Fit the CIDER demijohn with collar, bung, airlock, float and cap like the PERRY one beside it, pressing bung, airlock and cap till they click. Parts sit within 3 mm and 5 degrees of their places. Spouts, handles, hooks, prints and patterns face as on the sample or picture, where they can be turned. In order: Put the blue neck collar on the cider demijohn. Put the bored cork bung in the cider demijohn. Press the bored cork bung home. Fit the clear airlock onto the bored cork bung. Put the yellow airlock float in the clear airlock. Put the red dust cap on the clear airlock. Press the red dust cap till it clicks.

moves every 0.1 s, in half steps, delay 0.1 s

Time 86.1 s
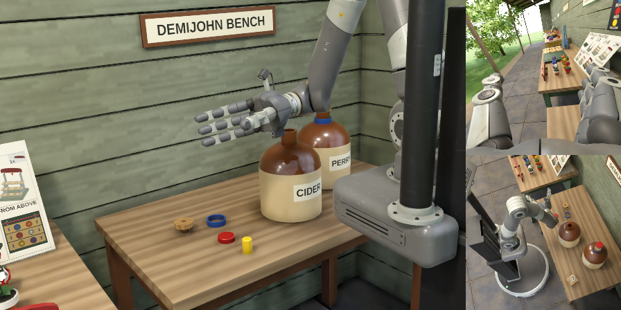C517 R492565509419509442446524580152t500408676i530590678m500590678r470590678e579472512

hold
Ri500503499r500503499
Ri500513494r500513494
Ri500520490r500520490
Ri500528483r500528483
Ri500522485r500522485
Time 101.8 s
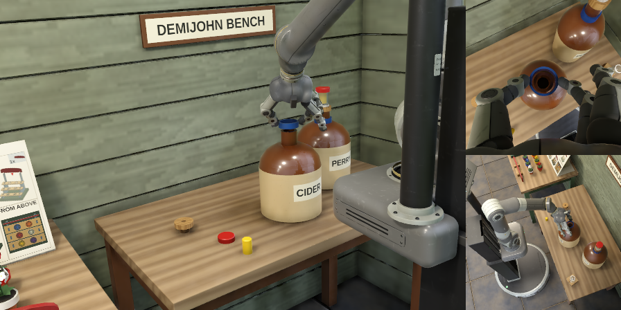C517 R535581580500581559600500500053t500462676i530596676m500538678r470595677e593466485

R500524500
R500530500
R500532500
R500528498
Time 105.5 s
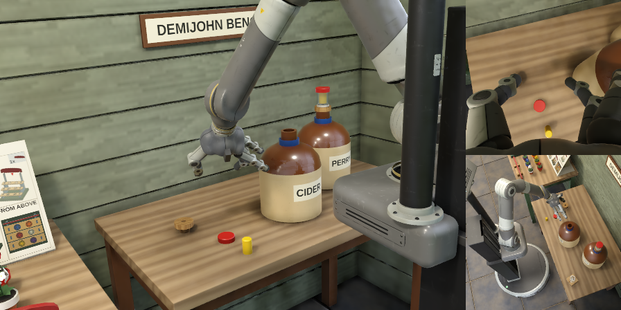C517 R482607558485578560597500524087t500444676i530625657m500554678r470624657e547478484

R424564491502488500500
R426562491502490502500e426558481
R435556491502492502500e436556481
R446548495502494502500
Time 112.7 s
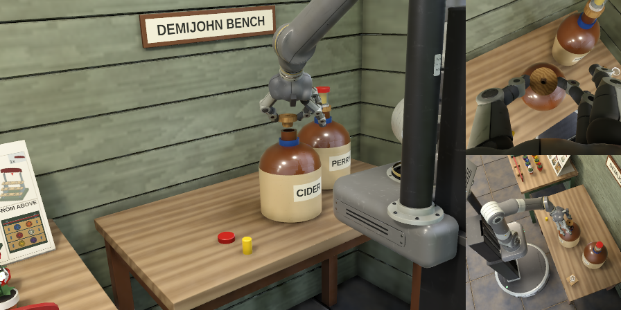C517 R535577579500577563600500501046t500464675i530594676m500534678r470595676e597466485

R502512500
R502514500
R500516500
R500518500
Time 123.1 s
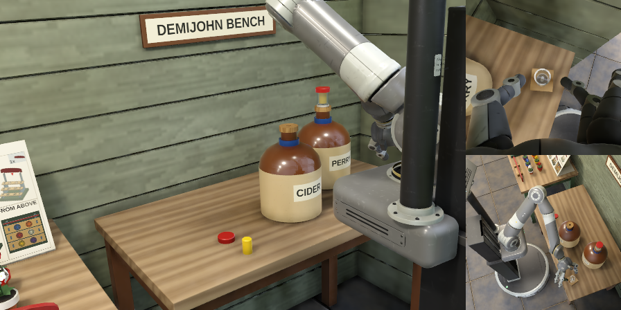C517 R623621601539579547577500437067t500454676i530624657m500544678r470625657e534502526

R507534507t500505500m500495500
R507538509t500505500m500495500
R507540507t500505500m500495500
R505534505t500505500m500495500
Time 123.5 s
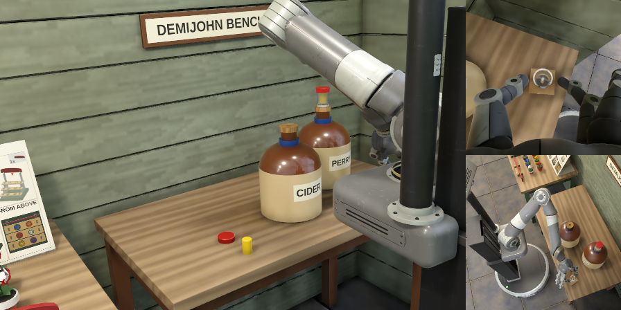C517 R624629603539579547577500436056t500459676i530624657m500539678r470625657e530511532

R505524505t500505500m500495500
R502512502t500506500m500495500
Rt500506500m500495500
R500500500t500506500m500495500
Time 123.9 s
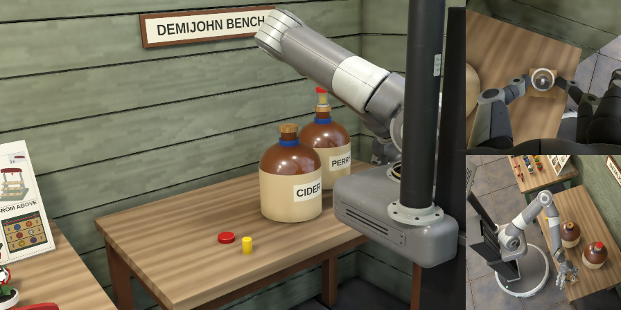C517 R624634603539579547577500437045t500464676i530624657m500533678r470625657e527519536

Rt500506500m500495500
Rt500506500m500495500
Rt500501500m500499500
Rt500504498i500498502m500494498r500498502
Rt500506498i500493506m500489497r500493506
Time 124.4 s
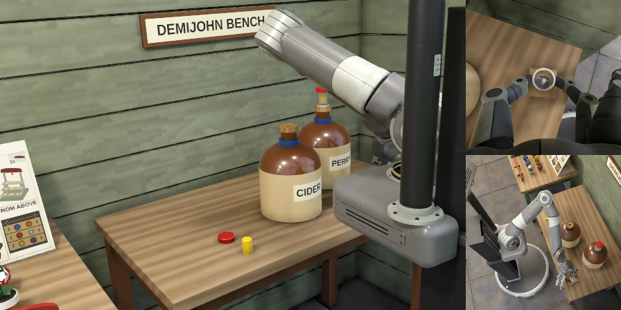C517 R624633604539579547577500437037t500469677i530624657m500529679r470625657e527519536

Rt500508497m500487496
R500488500t500517494i500492506m500474490r500492506
R500472500t500529488i500492506m500458480r500492506
R496462499t500534485i500492506m500452474r500492506
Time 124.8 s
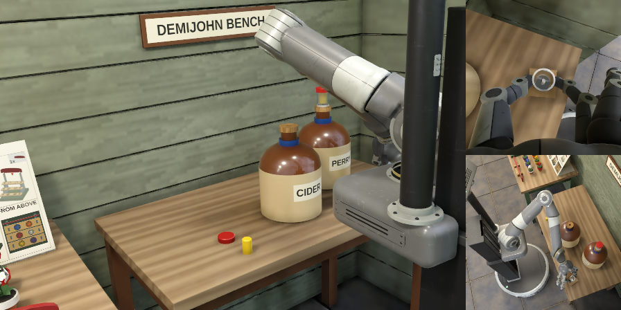C517 R625633604539579547577500437034t500470676i530618663m500527678r470618663e528518535

R492460499t500534485i500492505m500452474r500492505
R476458496i500492505m500452474r500492505
R459454491500498500500i500492505r500492505
R445452488500494500500i500492505r500492505
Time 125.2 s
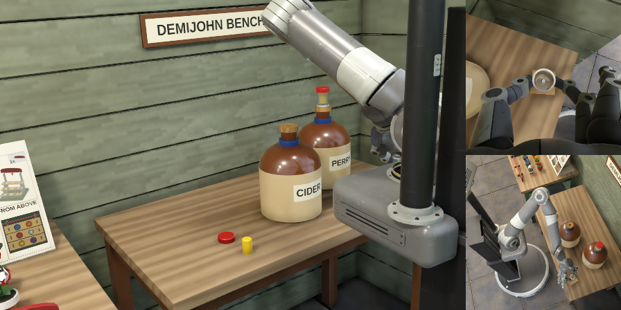C517 R622624603539579547577500437032t500471675i530607670m500527677r470608669e532506529

R439452487500492500500i500493504r500492504
R441454490500490500500
R447458491500492500500
R453464492500492500500i500498500r500496502
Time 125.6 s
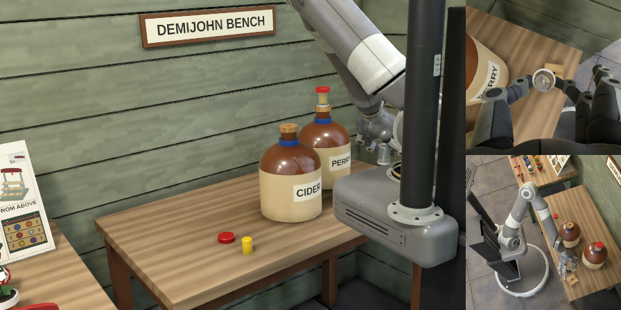C517 R609613601536579549581500441032t500471675i530599675m500527677r470598675e540488512

R455466492500492500500e591438457
R447462491500490500500i500498501e597446454
R439454489500488500500i500497501e600452450
R433448486500486502500e602460451
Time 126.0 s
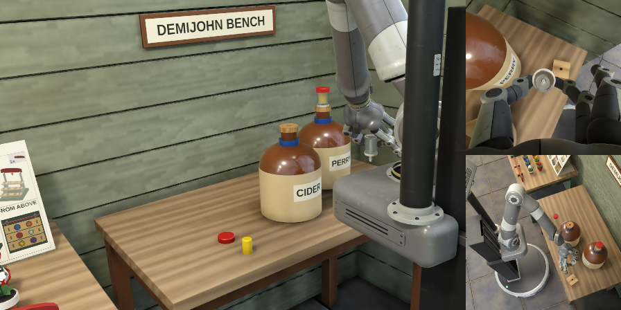C517 R598605599533579552585500447032t500471675i530597675m500527677r470595676e560474501

R427442487500484502500
R425438487500482500500
R425436487500482500500
R423438487500482500500
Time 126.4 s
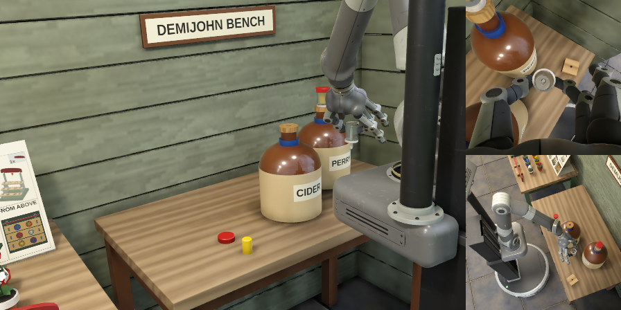C517 R582592596526579555591500457032t500471675i530594676m500527677r470595677e584467491

R419440486500482500500
R417444486500484500500
R416450483500484500500
R412454481500484500500
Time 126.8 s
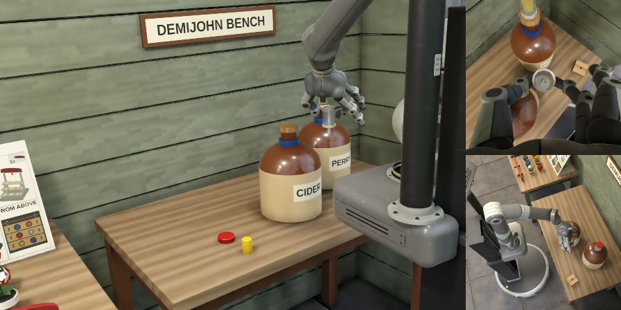C517 R564578592518579558595500470032t500471675i530594676m500527677r470594677e598466487

R410456478500486500500
R414458479498488500500
R422462480498490502500
R434470482500494502500
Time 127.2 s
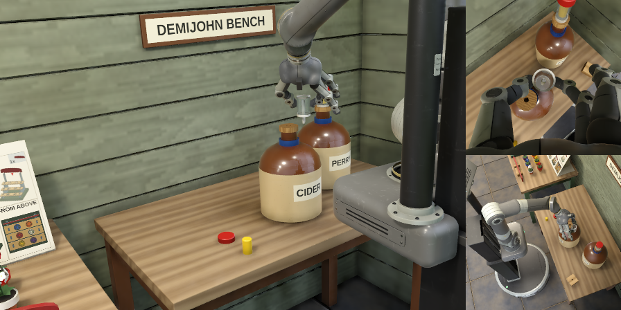C517 R545568588512579560598500480032t500471675i530594676m500527677r470594677e598466486

R454482486
R469490491
R489496496
hold
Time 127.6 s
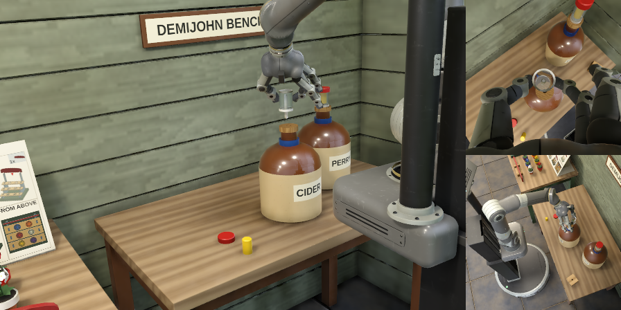C517 R533564585511579560598500483032t500471675i530594676m500527677r470594677e594466486

hold
R507500493
R514500488
R514500492e524502504
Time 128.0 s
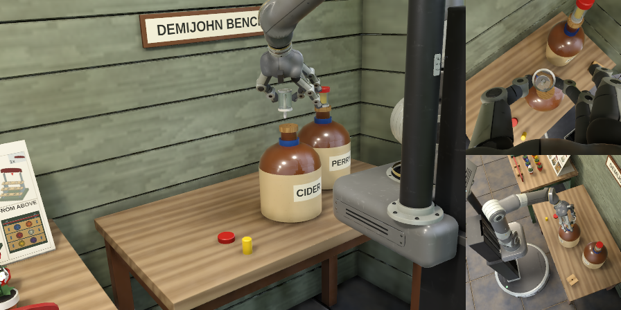C517 R534564584510579560598500483032t500471675i530594676m500527677r470594677e595466486

hold
hold
hold
R501500494
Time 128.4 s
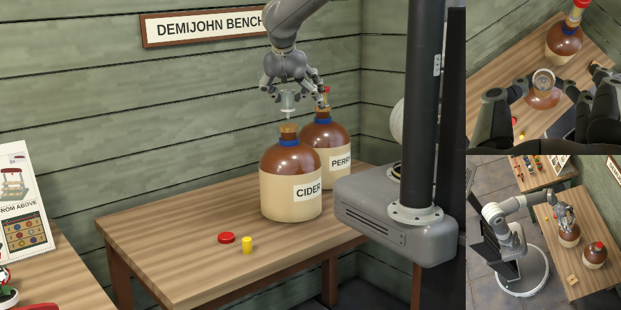C517 R535564583510579560599500483032t500471675i530594676m500527677r470594677e598466486

R500502488
R498506486
R498510487
R499512494
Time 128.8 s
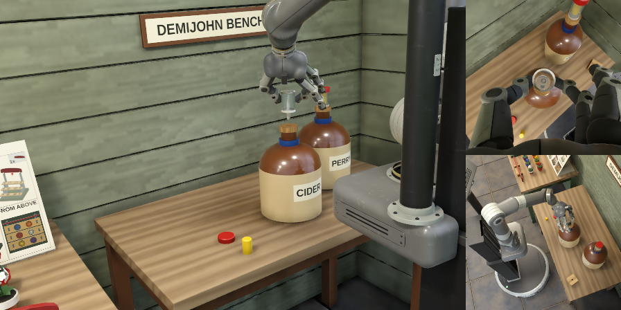C517 R535564581510579560598500483032t500471675i530594676m500527677r470594677e599466486

R501514496
R500514498
R500516500
R500520500
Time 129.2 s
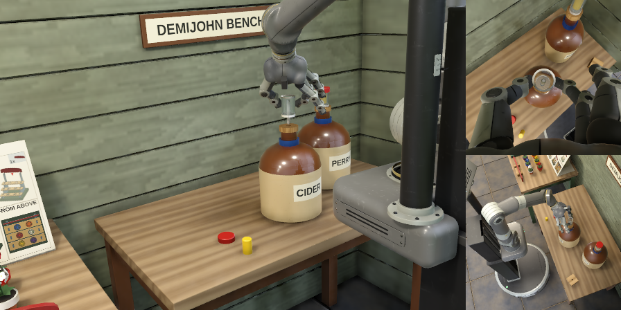C517 R535567580510579560598500483032t500471675i530594676m500527677r470594677e598466486

R500524500
R500524500
R500522500
R500520500
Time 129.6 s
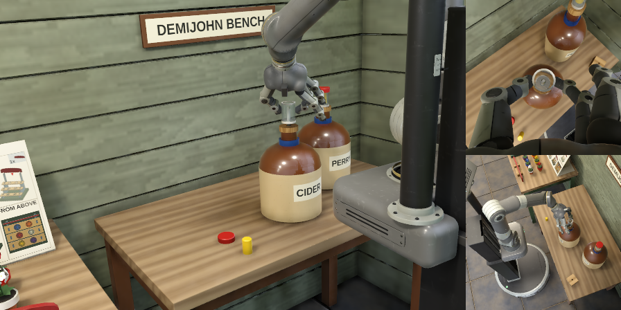C517 R535572580510579560598500483032t500471675i530594676m500527677r470594677e594466486

R500520500
R500524498
R500530500
R502536500
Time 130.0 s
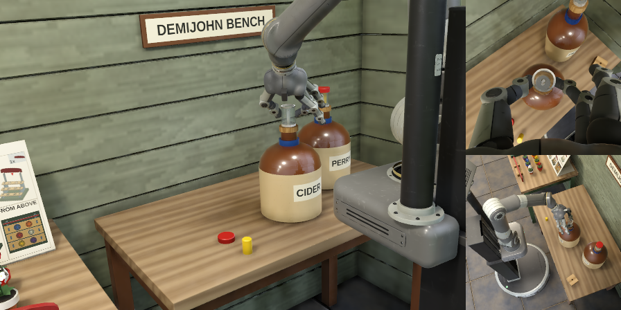C517 R535575580510579561599501483032t500472675i530594676m500527676r470594677e592466486

R502542498
R502542498
R502532500
R502516500
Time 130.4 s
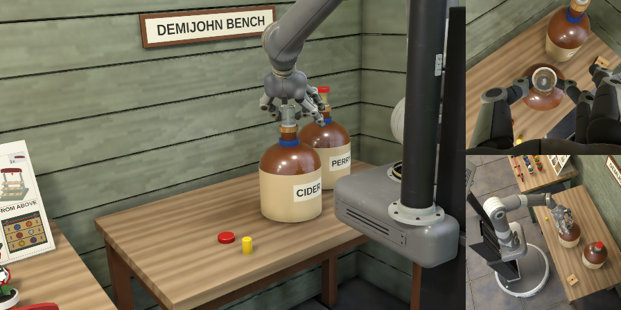C517 R535576580510579561599501483031t500473674i530594676m500528676r470594677e590466486

R502502500
R502500500498500500500
hold
hold
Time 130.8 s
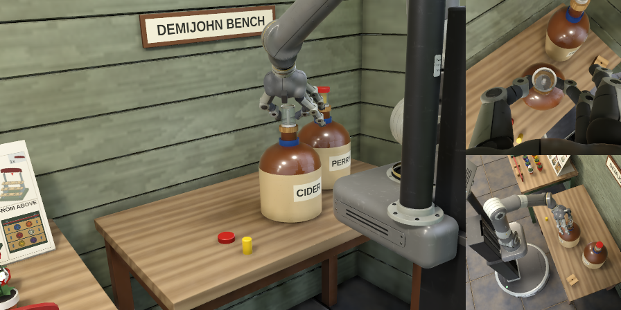C517 R535576580510579560599500483032t500472674i530594676m500527676r470594677e591466486

R502500500t500517495m500473491
R502498500t500500499m500499500
R502498500t500499500m500501500
Rt500498500m500502500
Rt500498500m500503500
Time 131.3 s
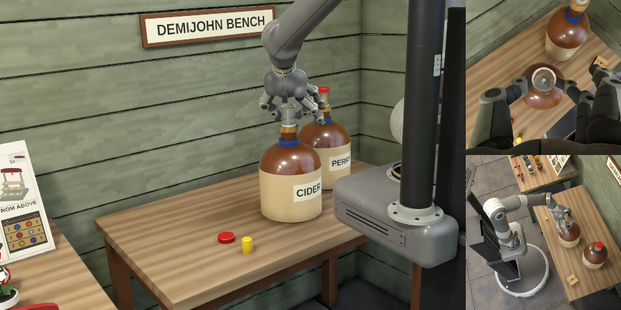C517 R535576580510579560599500483037t500469675i530594676m500529677r470594677e592466486

Rt500492500i500509496m500508500r500509496
Rt500489500i500516491m500509500r500517491
Ri500517491m500507501r500517490
Rt500495501i500516490r500515490
R500496500i500513491r500513490
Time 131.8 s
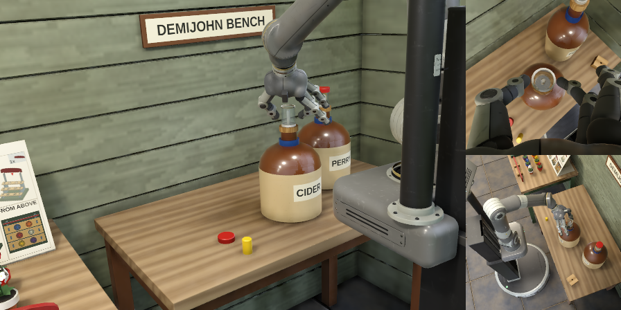C517 R535576580510579560599500483054t500461675i530608669m500538677r470608670e592466486

R497484495i500512491r500512491
R494470489
R486466475i500505496
R476474461r500502498
